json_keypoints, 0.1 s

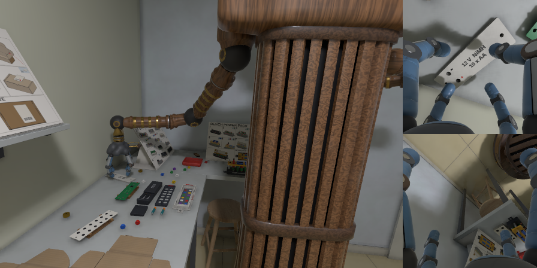R 428 -348 287, 0 0 -100, 0 100 0, 195, tips 0 -110 179, 109 0 179, 0 109 179, -109 0 179. L 268 839 45, -1 0 -100, -34 -94 0, 91, tips 0 55 178, 56 0 179, 0 -55 178, -56 0 179. Base. Camera -856 294 553, 97 7 -23, 9 -100 4
{"right": {"points": [428.4, -348.1, 407.2, 428.2, -456.1, 287.5, 428.3, -240.7, 287.0], "thumb": [0.0, -109.6, 178.9], "index": [109.4, 0.0, 179.0], "middle": [0.0, 109.4, 179.0], "ring": [-109.4, 0.0, 179.0]}, "left": {"points": [268.4, 839.4, 165.3, 249.0, 787.0, 45.5, 286.4, 891.5, 45.2], "thumb": [0.0, 55.3, 178.4], "index": [55.9, -0.3, 179.2], "middle": [-0.4, -55.2, 178.4], "ring": [-56.0, -0.4, 179.2]}, "base": [0.0, 0.0, 0.000]}

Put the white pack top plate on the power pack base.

{"right": {"points": [428.5, -348.4, 407.1, 428.3, -456.2, 287.2, 428.4, -240.8, 287.0]}, "left": {"points": [268.2, 839.4, 165.1, 247.7, 782.9, 45.3, 287.5, 895.6, 45.0], "thumb": [0.0, 61.3, 180.4], "index": [64.9, -0.3, 181.2], "middle": [-0.4, -61.2, 180.4], "ring": [-65.0, -0.4, 181.2]}, "base": [0.1, 0.1, 0.000]}
